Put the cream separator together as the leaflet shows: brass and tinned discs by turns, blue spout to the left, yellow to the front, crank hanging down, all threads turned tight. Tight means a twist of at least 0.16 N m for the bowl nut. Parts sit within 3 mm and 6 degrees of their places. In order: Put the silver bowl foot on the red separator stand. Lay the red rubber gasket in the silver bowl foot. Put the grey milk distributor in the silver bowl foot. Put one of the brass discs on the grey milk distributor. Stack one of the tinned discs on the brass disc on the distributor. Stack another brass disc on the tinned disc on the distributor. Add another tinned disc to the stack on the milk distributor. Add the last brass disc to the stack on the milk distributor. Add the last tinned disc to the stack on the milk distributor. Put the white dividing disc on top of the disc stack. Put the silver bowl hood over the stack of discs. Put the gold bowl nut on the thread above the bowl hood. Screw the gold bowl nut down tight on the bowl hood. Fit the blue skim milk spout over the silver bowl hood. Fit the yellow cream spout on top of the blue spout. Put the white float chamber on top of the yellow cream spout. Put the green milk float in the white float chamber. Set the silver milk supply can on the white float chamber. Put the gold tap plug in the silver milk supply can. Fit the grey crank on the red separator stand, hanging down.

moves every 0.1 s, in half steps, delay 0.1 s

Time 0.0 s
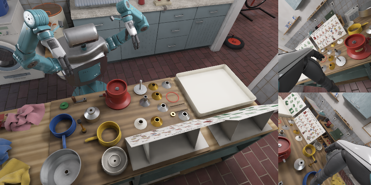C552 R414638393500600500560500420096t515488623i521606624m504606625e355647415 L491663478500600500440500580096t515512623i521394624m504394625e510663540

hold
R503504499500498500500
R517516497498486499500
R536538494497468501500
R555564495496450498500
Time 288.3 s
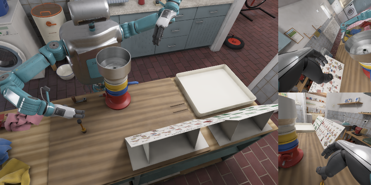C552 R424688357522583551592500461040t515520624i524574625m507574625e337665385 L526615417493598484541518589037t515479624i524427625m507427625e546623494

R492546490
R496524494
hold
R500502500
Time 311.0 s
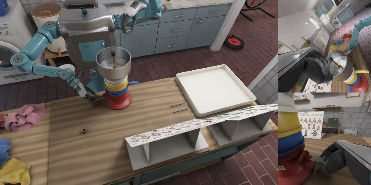C552 R433717406564576513523498403015t515531624i524562626m506561625e325675437 L489615439489598486561518577037t515479624i524427625m507427625e527623509

R503498503490516522500
R503498503491514520500t502515495
R501500503492512516500
R499500502495508511500
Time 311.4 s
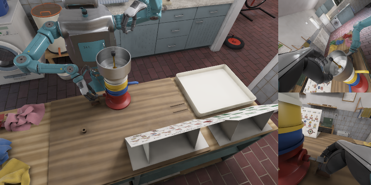C552 R433718407553585502513494401015t515531624i524562625m506561625e331675434 L489615439489598486561518577037t515479624i524427625m507427625e527623509

R501498503497504507500
hold
R500500500t504517495i498490497
hold
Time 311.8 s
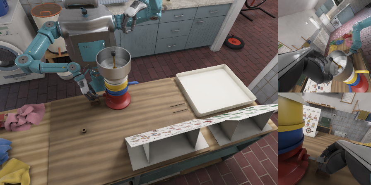C552 R433718407549587499510493401015t515531624i524562625m506561625e333674433 L489615439489598486561518577037t515479624i524427625m507427625e527623509

hold
hold
R503500499498498504500t502515495
R506500501498494508500
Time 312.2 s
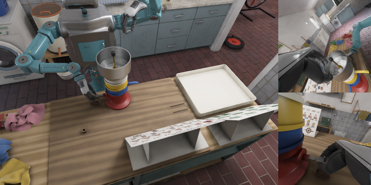C552 R433718407549587499511493401015t515531624i524562626m506561625e333674433 L489615439489598486561518577037t515479624i524427625m507427625e527623509

R512500503e516486494
R515500505
R512498503499500502500
hold
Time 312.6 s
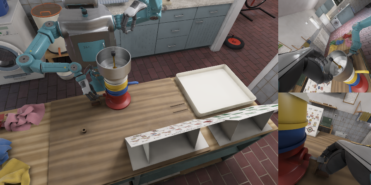C552 R435718407546589499513492401015t513531624i524562626m506561625e336673433 L489615439489598486561518577037t515479624i524427625m507427625e527623509

hold
Rt506515495m500493497
hold
R507498503
R507500503
R508500502t506517495i499489496m500492497
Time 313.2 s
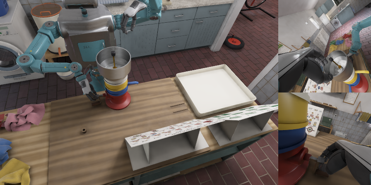C552 R435718407545589499513492401015t513531623i524562626m506561625e337672432 L489615439489598486561518577037t515479624i524427625m507427625e527623509

hold
R507500503
hold
hold
hold
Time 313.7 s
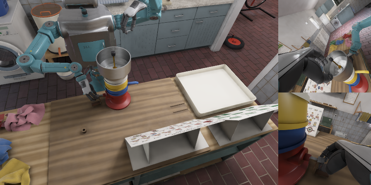C552 R435718407545589499513492401015t513531624i525561625m506561625e337672432 L489615439489598486561518577037t515479624i524427625m507427625e527623509

R506496505t507516495i498491497m500493497
hold
R507494508
hold
hold
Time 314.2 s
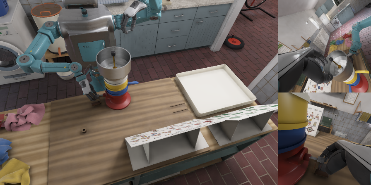C552 R435718407545589499513492401015t514531624i524562625m506561625e337672432 L489615439489598486561518577037t515479624i524427625m507427625e527623509

hold
Rt503517495i498489496
hold
R505498503
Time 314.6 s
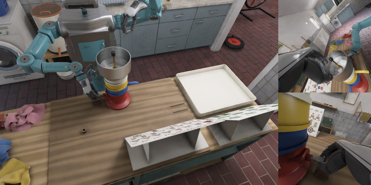C552 R436718408546589499513492401016t517531624i525562626m506560625e337672432 L489615439489598486561518577037t515479624i524427625m507427625e527623509

R515498505
R523498508t501516495
R526498510
R521500507
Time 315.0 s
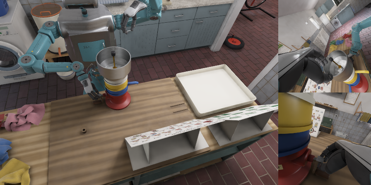C552 R439718408545589499513492401016t517531624i525562625m506560625e340673432 L489615439489598486561518577037t515479624i524427625m507427625e527623509

R511500505
hold
hold
Rt503512497i498492498m500495498
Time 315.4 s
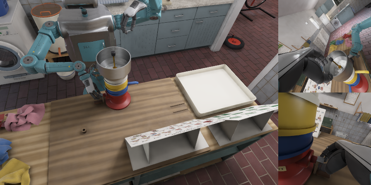C552 R440718409545589499513492401015t515531624i525562625m506561625e342673431 L489615439489598486561518577037t515479624i524427625m507427625e527623509

Rt501504499i499497499m500498499
Rt500499500i500501500m500501500
Rt500499500
Rt500498500i500502500m500502500
Rt501498500i500502500m500503500
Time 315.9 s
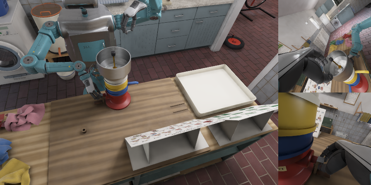C552 R441717409545589499513492401018t515529624i524564626m506561625e342673431 L489615439489598486561518577037t515479624i524427625m507427625e527623509

Rt501494500i500506500m500508501
Rt500494500i500507500m501510500
Rm501509500
Rm500503500
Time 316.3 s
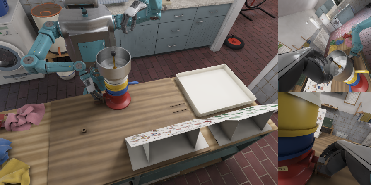C552 R441717409546589499513492401030t515524624i524569626m506569625e343673431 L489615439489598486561518577037t515479624i524427625m507427625e527623509

Ri499500500m500499500
hold
hold
R491484500
R483466499
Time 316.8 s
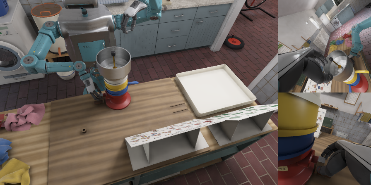C552 R441718409546589499513492401034t515522624i524571626m507572625e342673431 L489615439489598486561518577037t515479624i524427625m507427625e527623509

R475452497e471468500
R469450497e466464502
R454446490e453464507
R443444485e441468513
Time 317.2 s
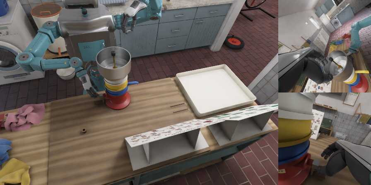C552 R436709409546589499513492401034t515522624i524571626m507572625e337668432 L489615439489598486561518577037t515479624i524427625m507427625e527623509

R439448483e437470517
R446454484e445474519
R458464487e462480516
R469476490e473486512
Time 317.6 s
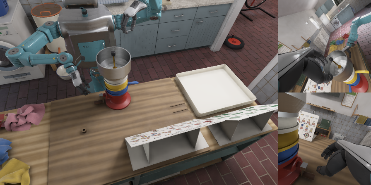C552 R425698406546589499513492401034t515522624i524571626m507572625e326662435 L489615439489598486561518577037t515479624i524427625m507427625e527623509

R485488495
hold
hold
hold
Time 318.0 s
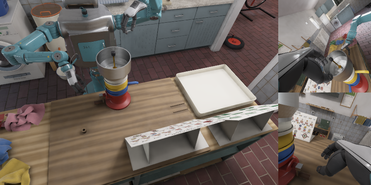C552 R421695405546589499513492401034t515522624i524571626m507572625e322660436 L489615439489598486561518577037t515479624i524427625m507427625e527623509

hold
hold
hold
hold
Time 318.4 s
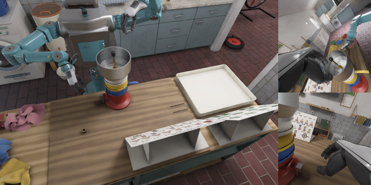C552 R421695405546589499513492401034t515522624i524571626m507572625e322660436 L489615439489598486561518577037t515479624i524427625m507427625e527623509

hold
hold
hold
hold
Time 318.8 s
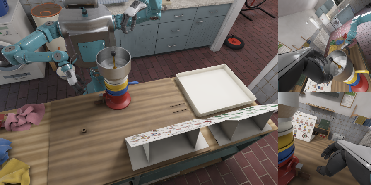C552 R421695405546589499513492401034t515522624i524571626m507572625e322660436 L489615439489598486561518577037t515479624i524427625m507427625e527623509

done
